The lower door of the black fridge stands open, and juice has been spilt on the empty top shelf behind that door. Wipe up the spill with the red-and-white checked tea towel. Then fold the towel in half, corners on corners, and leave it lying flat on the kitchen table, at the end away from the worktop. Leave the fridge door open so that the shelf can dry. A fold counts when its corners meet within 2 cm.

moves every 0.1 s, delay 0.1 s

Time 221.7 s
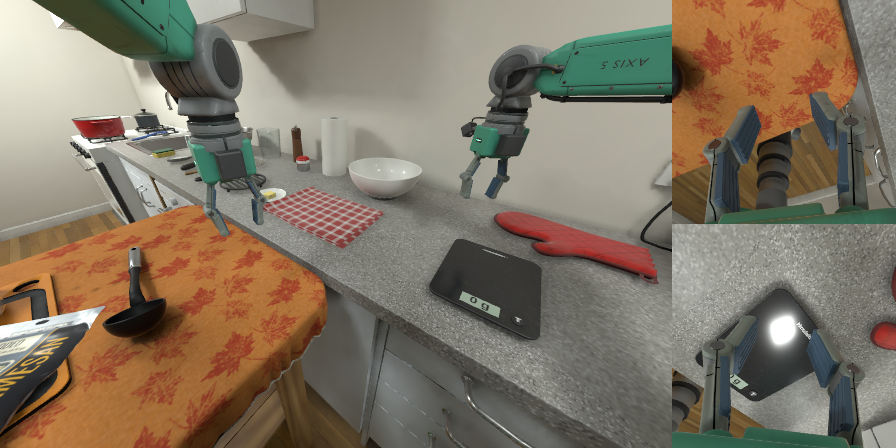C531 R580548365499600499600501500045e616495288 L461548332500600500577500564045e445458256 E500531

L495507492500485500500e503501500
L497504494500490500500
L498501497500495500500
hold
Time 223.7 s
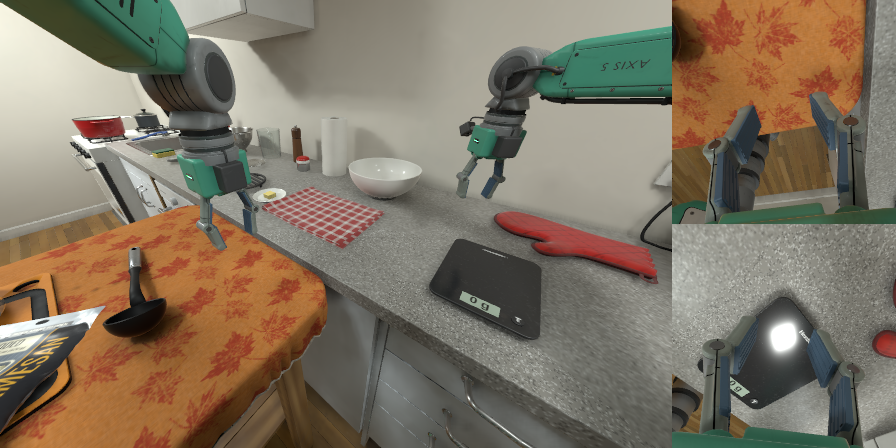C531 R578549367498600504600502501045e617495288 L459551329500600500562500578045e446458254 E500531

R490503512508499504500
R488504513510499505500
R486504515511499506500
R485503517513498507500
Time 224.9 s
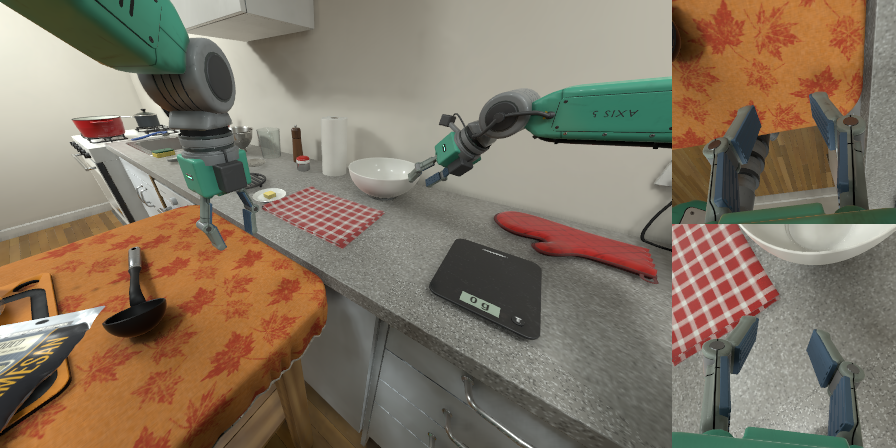C531 R555549389460572557591533523045e624503288 L459551329500600500562500578045e446458254 E500531

R470473505521493517500
R470468501523492517500
R470461498526490515500
R467455498532488508500
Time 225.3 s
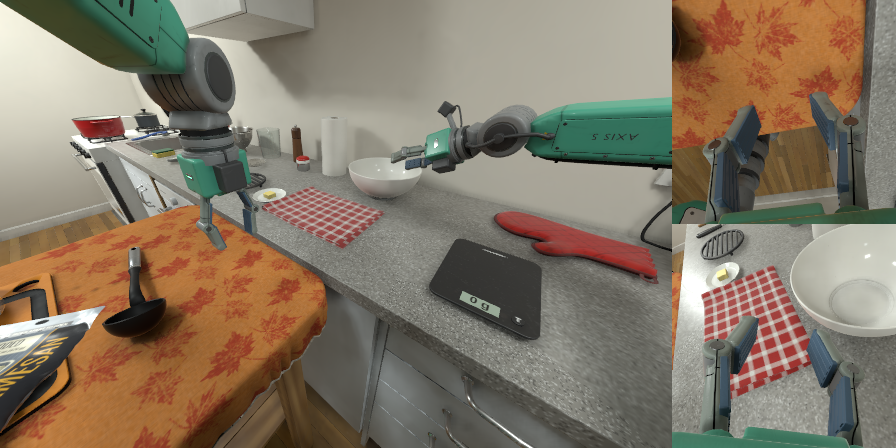C531 R542537392439539569578543545045e627508288 L459551329500600500562500578045e446458254 E500531

R464454497537486499500
R460458494539485491500e485501512
R459467491538485486500e481500514
R458474486538484484500e478495513
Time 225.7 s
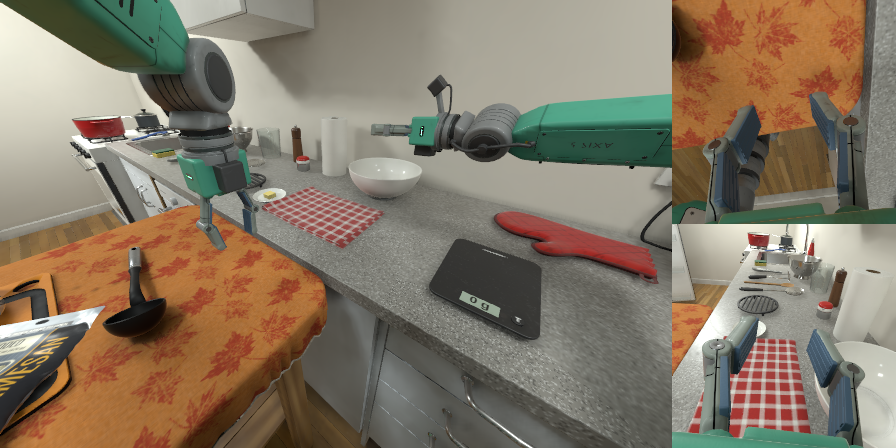C531 R527519391424505565565506575045e624508291 L459551329500600500562500578045e446458254 E500531

R456480479537482483500e477493512
R456488474535481482500e476494511
R457496470534480482500e476495511
R460505468532479481500e476495510
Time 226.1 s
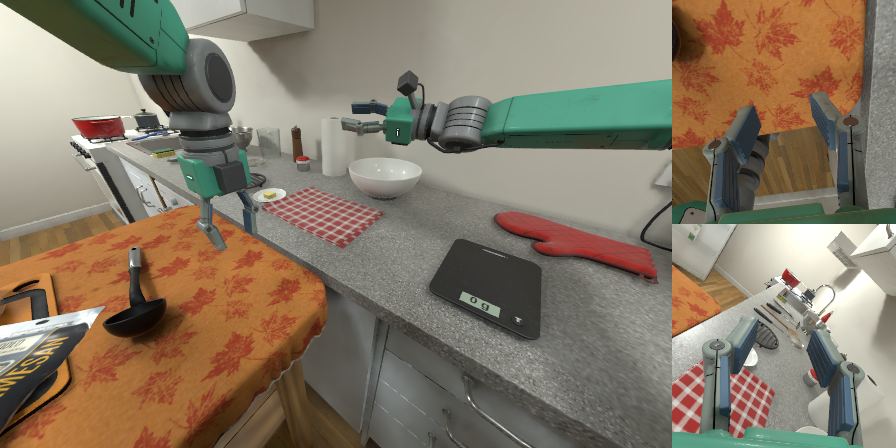C531 R508512381409497541537448577045e614505295 L459551329500600500562500578045e446457254 E500531

R464512467530478480500e475495509
R469521468529477478500e475496509
R475527470527478478500e475496508
R481531472525478477500e475496507
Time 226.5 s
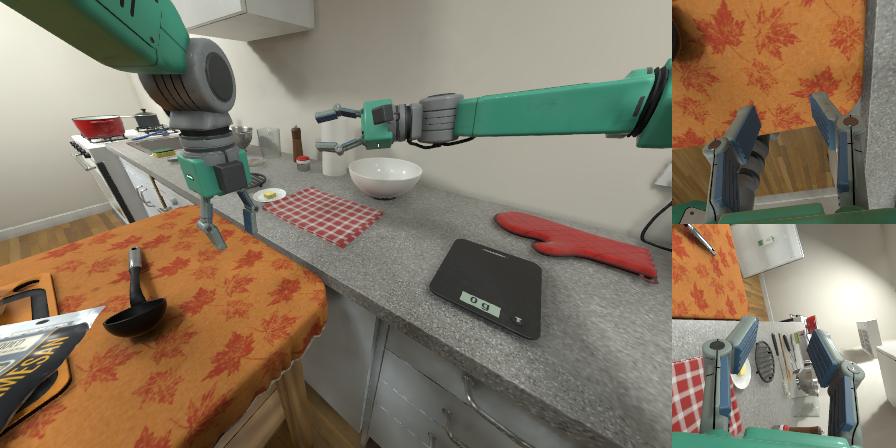C531 R493520368402516511492413549045e605502299 L460551329500600500562500578045e446458254 E500531

R487534476523478476500e475497507
R494535480521479476500e476497506
R500536485519481476500e476498506
R505534491518482476500e477498504
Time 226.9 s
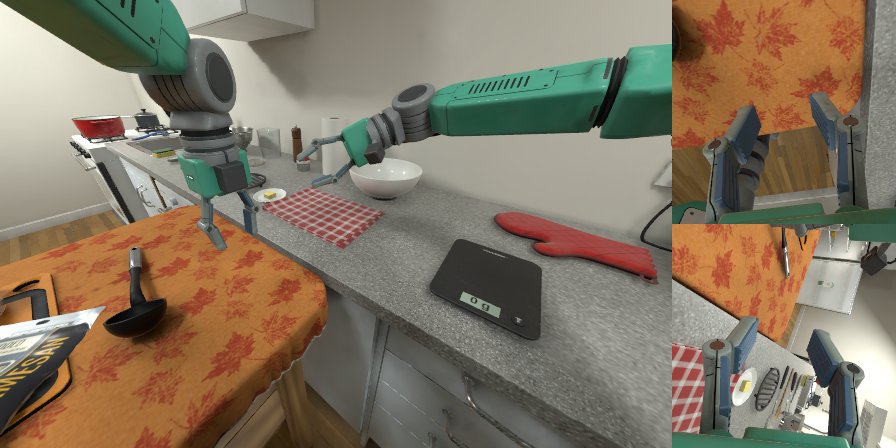C531 R489536358413549491450414508045e595500301 L460551329500600500562500578045e446458254 E500531

R509531494516483476500e477498504
R513528498514485477500e478498503
R515525502513486477500e479500503
R517521504513488478500e481501503
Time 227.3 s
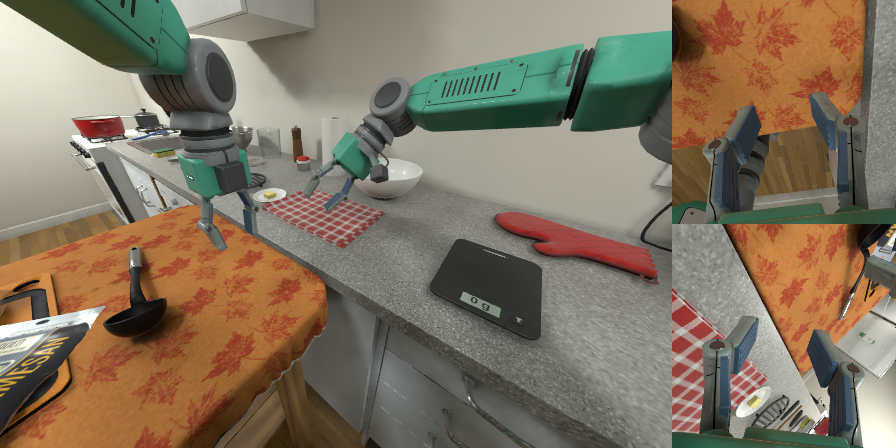C531 R494550357439578488426438475045e587498302 L460551329500600500562500578045e446458254 E500531

R517516506511490479500e482500502
R518512507510491480500e482500502
R517508508509492482500e484500501
R515506507508493484500e486501501
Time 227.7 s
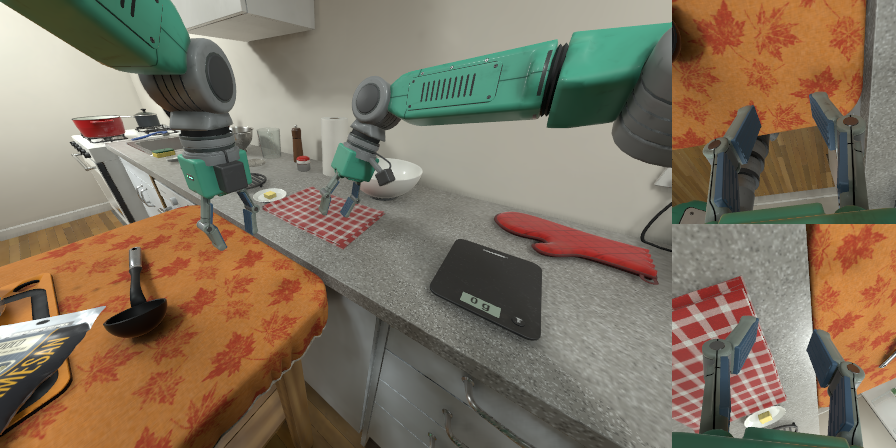C531 R502557360467594494417469454045e580498303 L460551329500600500562500578045e446458254 E500531

R514503507507494486500e487501501
R512501506506496488500e489502501
R511499506505497489500e490502501
R508498504504497491500e491502501
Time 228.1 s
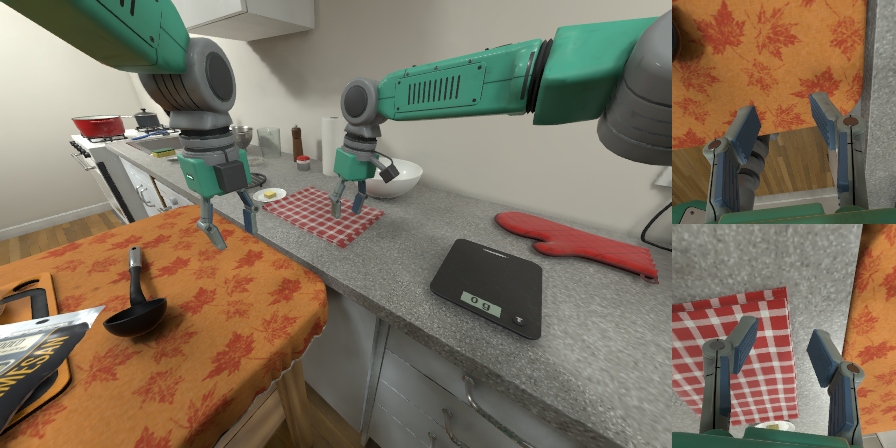C531 R508559364487599502417490446045e575497303 L460551329500600500562500578045e446458253 E500531

R506499503503498494500e493502501
R504499502502499496500e495502501
Re497502501
R501498499
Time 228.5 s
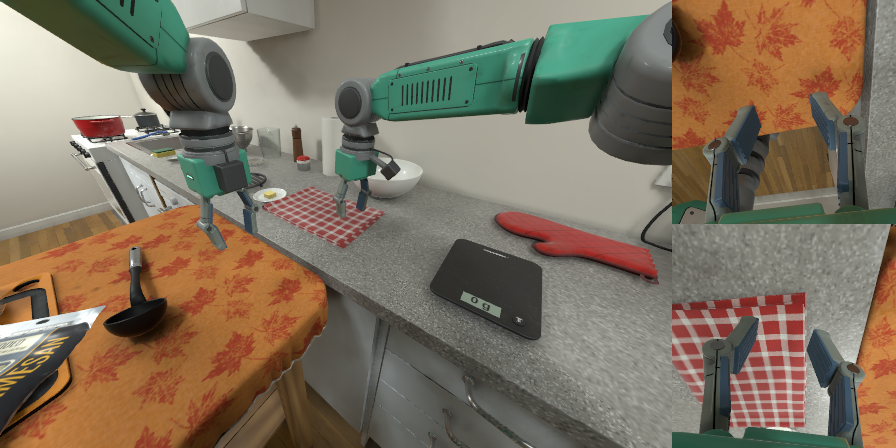C531 R510559366496600506418500443045e573497303 L460551329500600500562500578045e446458253 E500531

hold
hold
hold
hold
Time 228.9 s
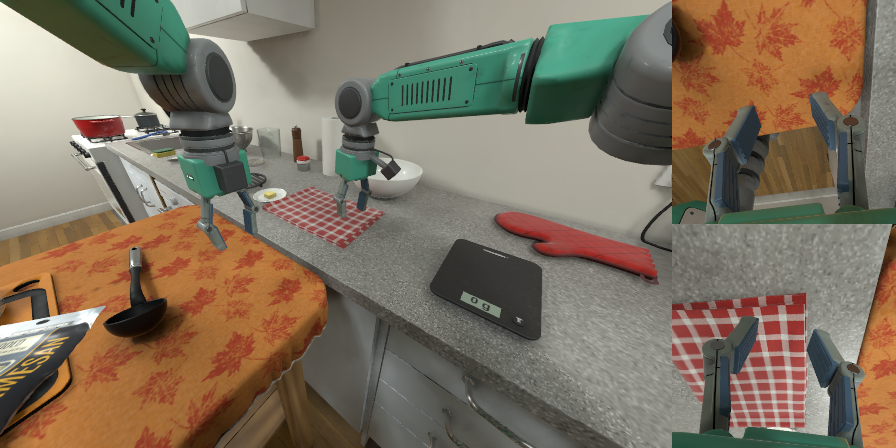C531 R511559366496600505418500443045e573497303 L460551329500600500562500578045e446458254 E500531

hold
hold
R501499498
hold
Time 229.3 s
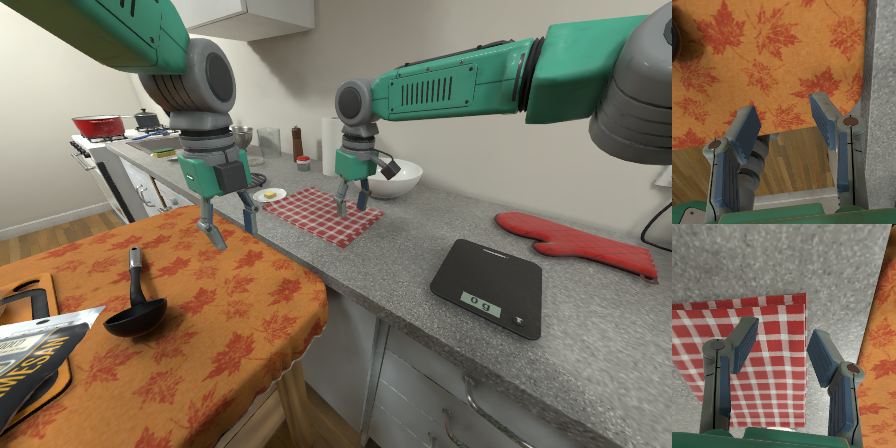C531 R511559366496600505418499443045e573497302 L460551329500600500562500578045e446458254 E500531

hold
hold
R497505503
R494513506
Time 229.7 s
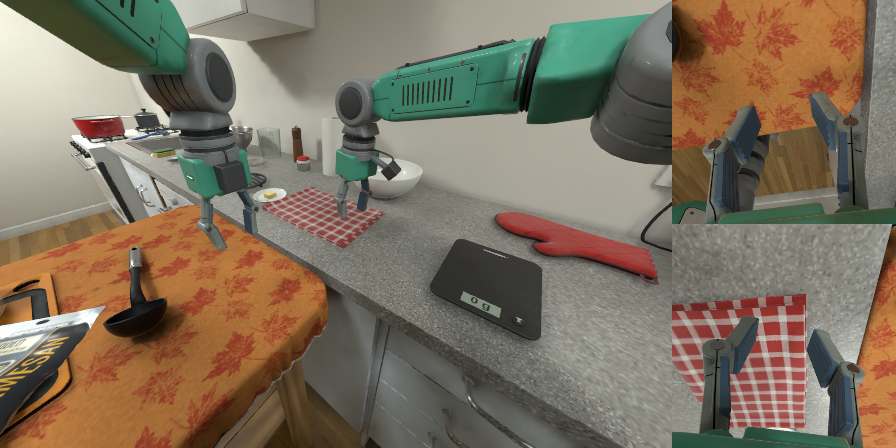C531 R511559366496600506418499443045e573497302 L460551329500600500562500578045e446458254 E500531

R490523509
R488527511
R490526509
R494522505
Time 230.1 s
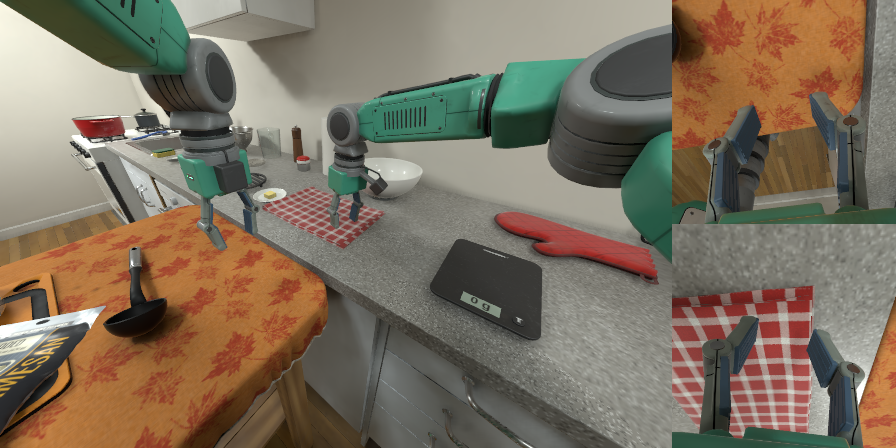C531 R506570370496600505418499443045e567504306 L460551329500600500562500578045e446458253 E500531

R497516501
R500509500
R501504499
hold
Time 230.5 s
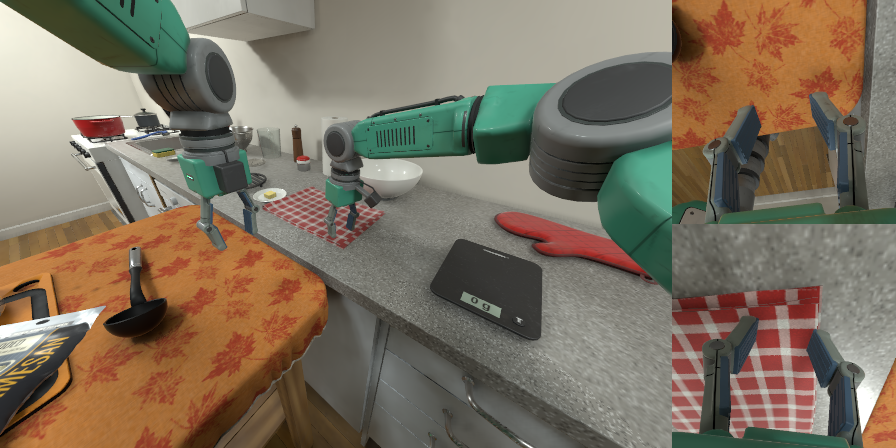C531 R505577372496600505418499443045e565508307 L460551329500600500562500578045e447458253 E500531

hold
hold
hold
hold
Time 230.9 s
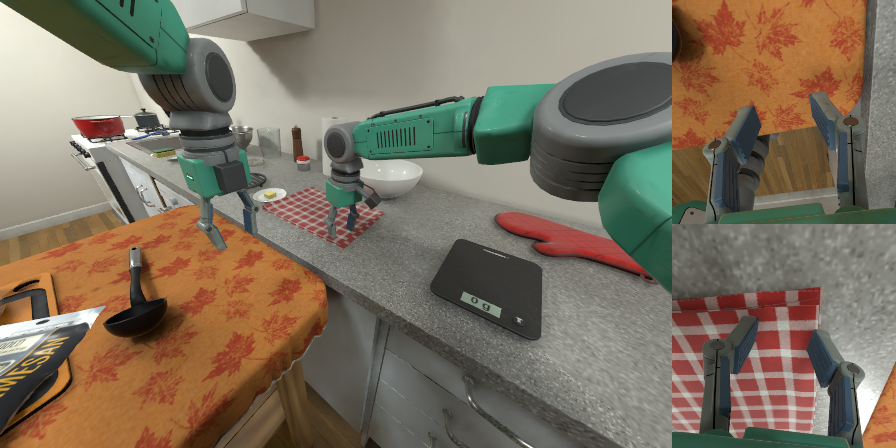C531 R505577372496600505418500443045e565508307 L460551329500600500562500578045e447458253 E500531

R500500499
R500501499
R500502499
R501502499
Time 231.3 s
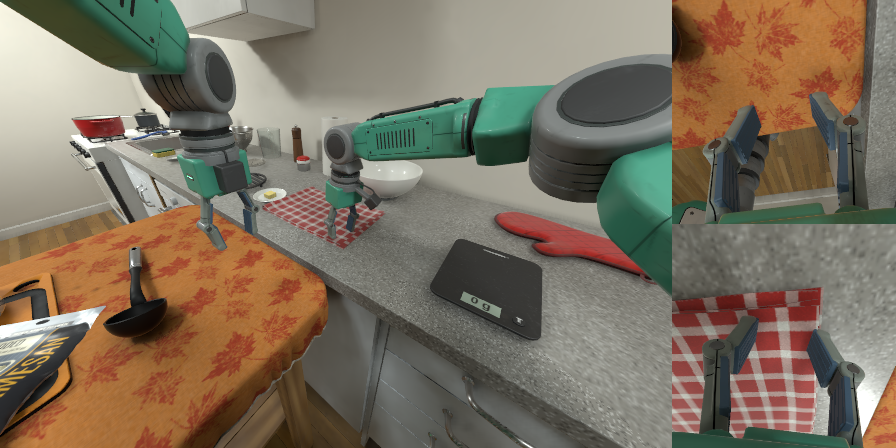C531 R505577372496600505418500443045e565508308 L460551329500600500562500578045e446458253 E500531

R501502498
R500502498
R500502499
R500502499
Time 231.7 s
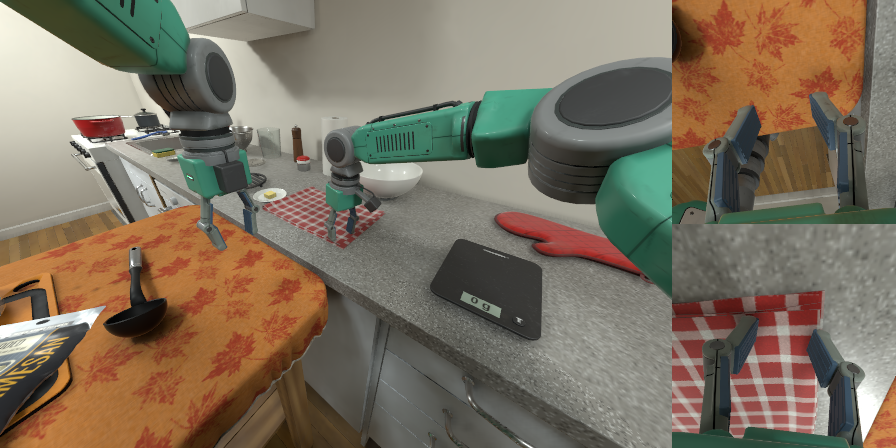C531 R505579372496600505418500443045e565509308 L460551329500600500562500578045e446458253 E500531

R501502499
R501502498
R500502498
R500502499
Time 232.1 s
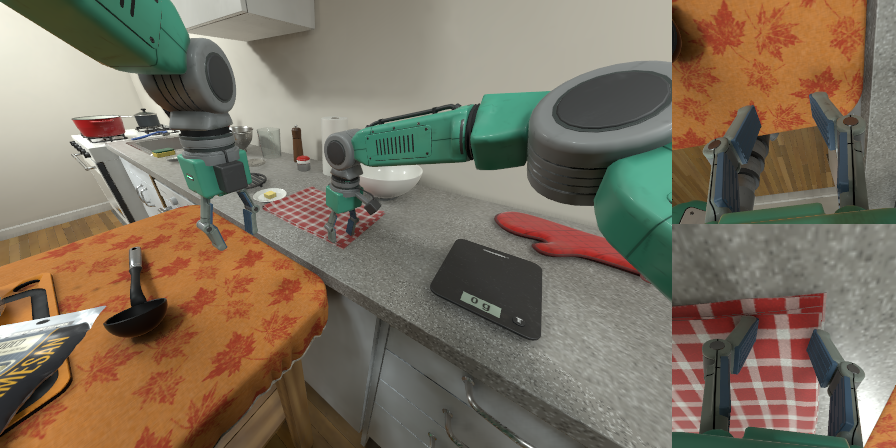C531 R505580372496600506418500443045e565510308 L460551329500600500562500578045e446458254 E500531

R501504499
R501505499
R500499499
hold
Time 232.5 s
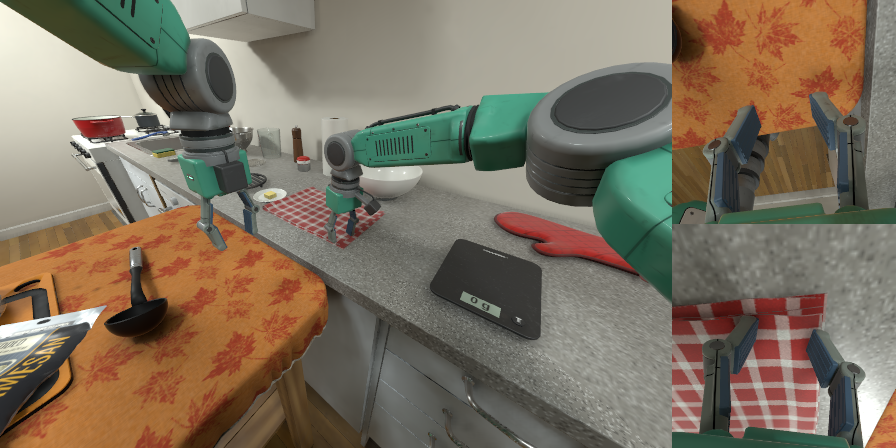C531 R505580372496600506418500443044e565510308 L460551329500600500562500578045e446458254 E500531

R500500499500500500500
hold
hold
hold
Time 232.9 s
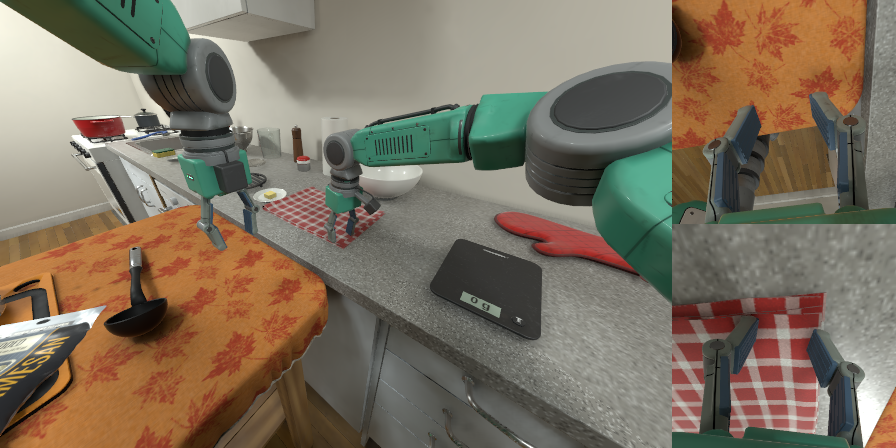C531 R505580372496600506418500443045e565510308 L460551329500600500562500578045e446458254 E500531

R501499498
R501498498
hold
hold
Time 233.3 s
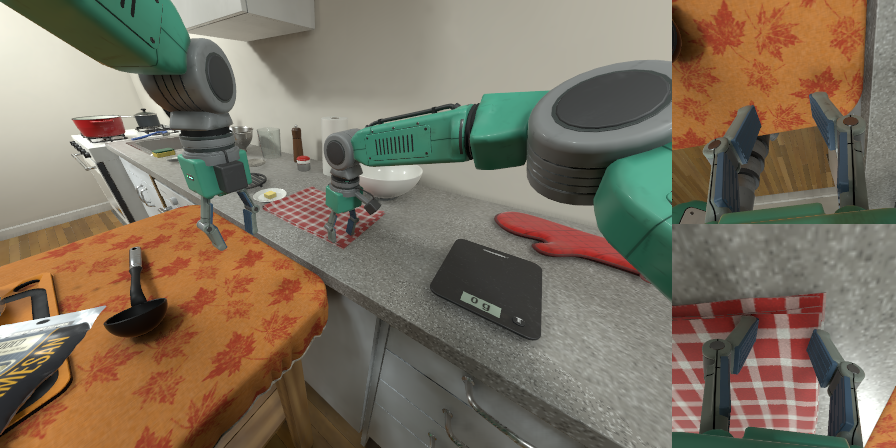C531 R505580372496600506418500443045e565509308 L460551329500600500562500578045e446458254 E500531

R500499499500500500490
R500499499500500500490
R501499498500500500490
hold
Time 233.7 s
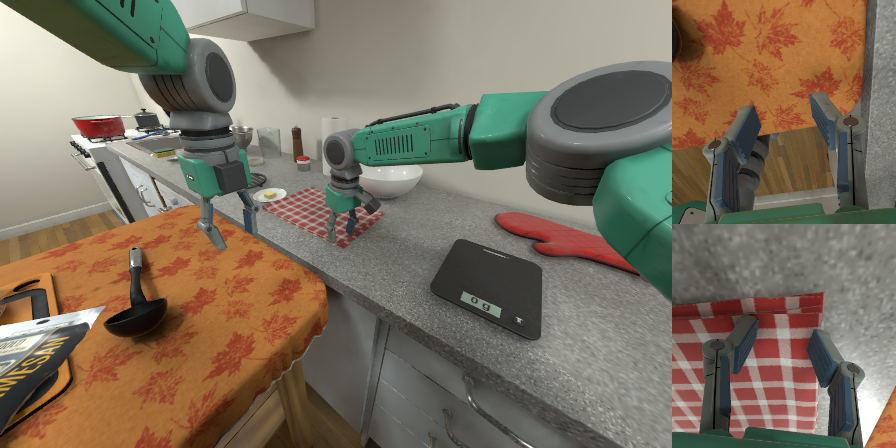C531 R505580372496600506418500443045e565510308 L460551329500600500562500578045e447458254 E500531

hold
R500498499500500500490
R500499499500500500490
R500499499500500500490
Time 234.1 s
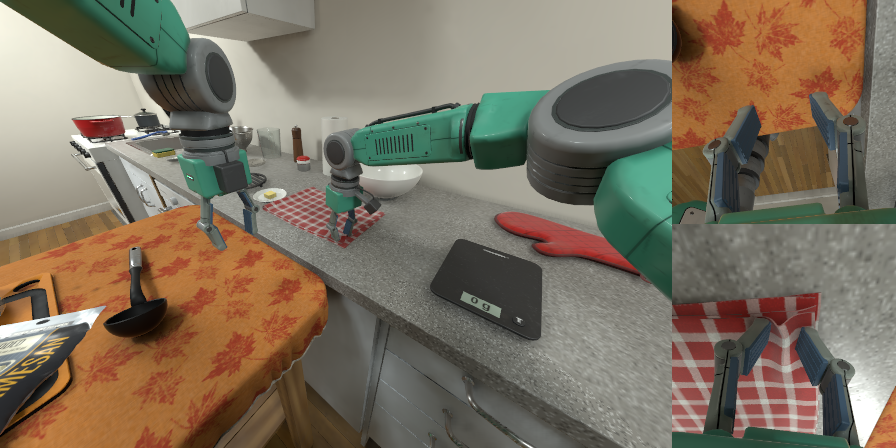C531 R505580372496600506418500443025e565509308 L460551329500600500562500578045e446458253 E500531

hold
hold
hold
hold
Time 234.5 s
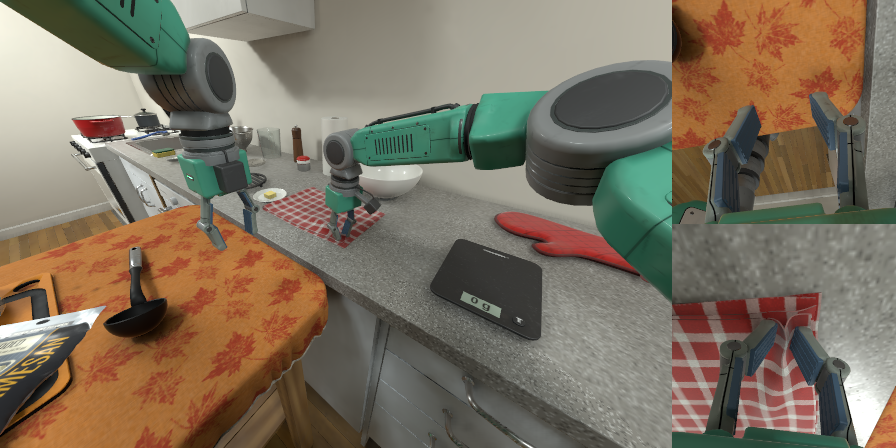C531 R505580372496600505418500443015e565509308 L460551329500600500562500578045e447458253 E500531

hold
hold
R501498499500500500492
R501497499500500500492
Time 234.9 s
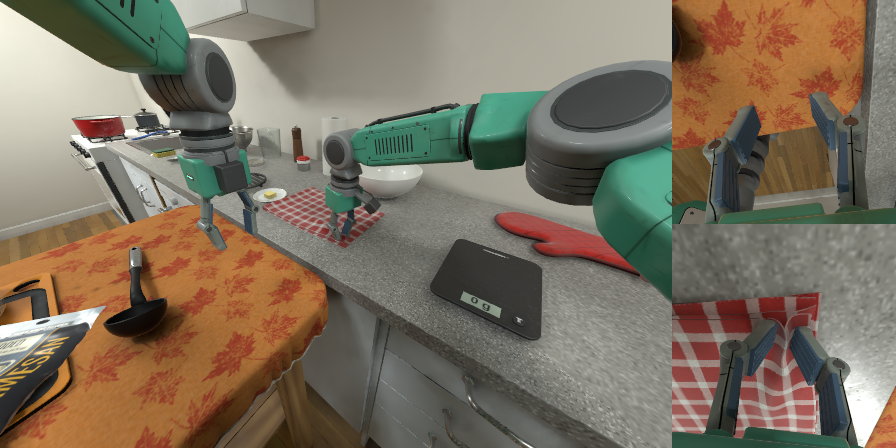C531 R505580372496600505418500443015e565509308 L460551329500600500562500578045e446458253 E500531

R500495498500500500492
R500495498
R500496499
R501497499501500500495
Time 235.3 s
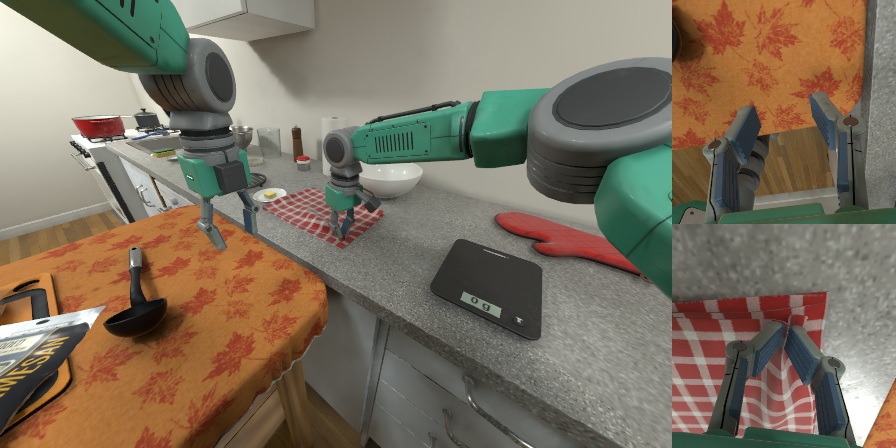C531 R505579372496600505418500443004e565509308 L460551329500600500562500578045e446458253 E500531

R501497499
hold
hold
R500497498
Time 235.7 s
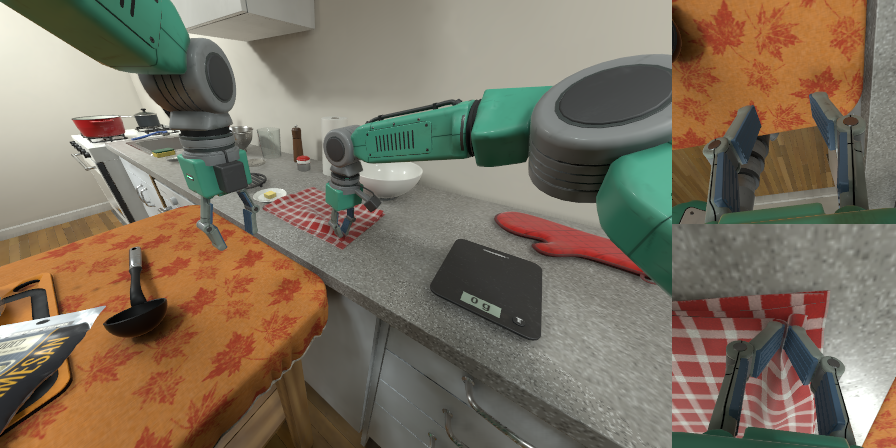C531 R505578372496600506418500443003e565509308 L460551329500600500562500578045e446458253 E500531

R500492498
R500486499
R501482499
R501480498
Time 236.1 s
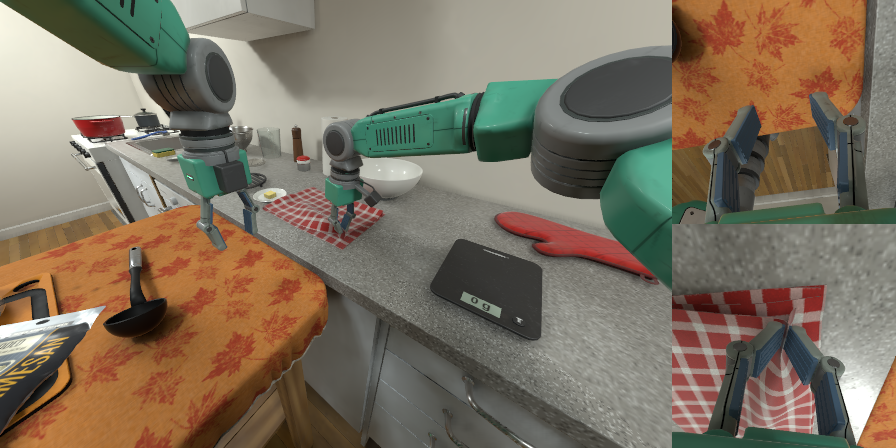C531 R505575372496600506418500443003e565507307 L460551329500600500562500578045e446458253 E500531

R501483499
R500488499
hold
hold
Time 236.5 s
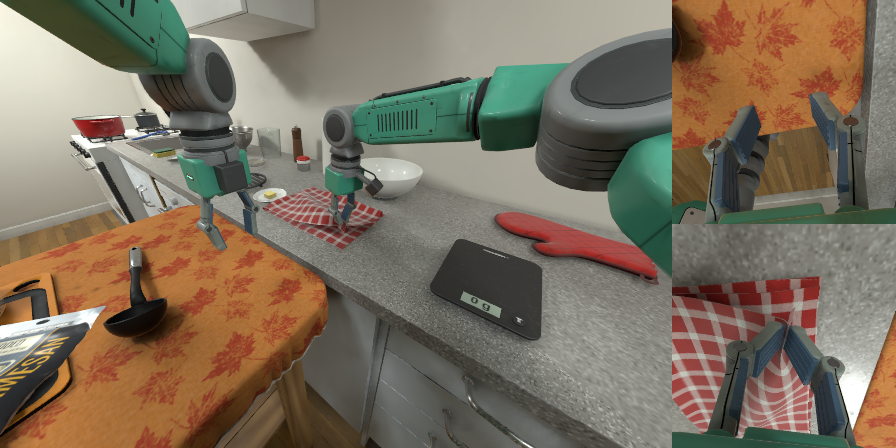C531 R505569372496600506418500443003e564505306 L460551329500600500562500578045e446458253 E500531

hold
hold
R501498498
hold
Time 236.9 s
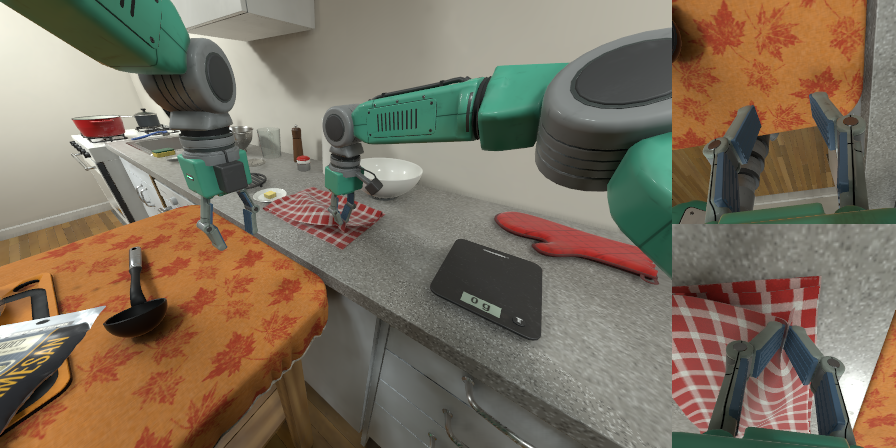C531 R505569372496600506418500443003e564505306 L460551329500600500562500578045e446458253 E500531

hold
hold
hold
R502496502501502501500 L505500503e496503510
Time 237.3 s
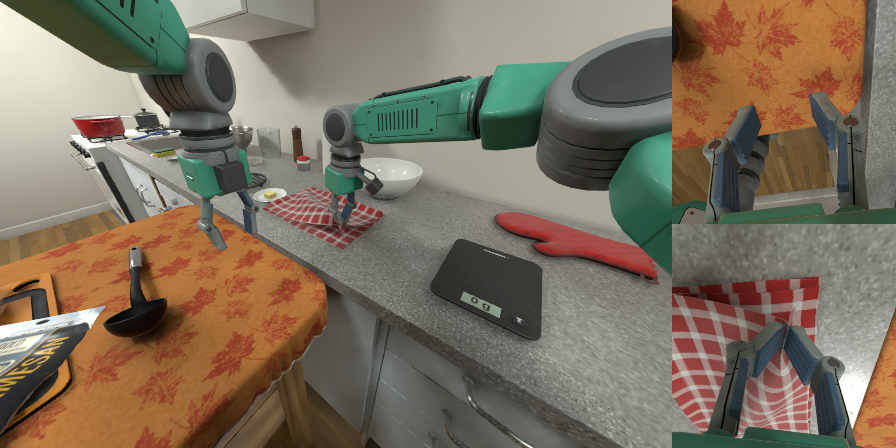C531 R505569372496600506418500443003e564504306 L460551329500600500562500578045e446458253 E500531

R503493507502504503500 L511503507e494505516
R506489513503508505500 L518506514e502509522
R508486517505511506500 L525509520e506514528
R510483519506512507500 L529511523e506517532
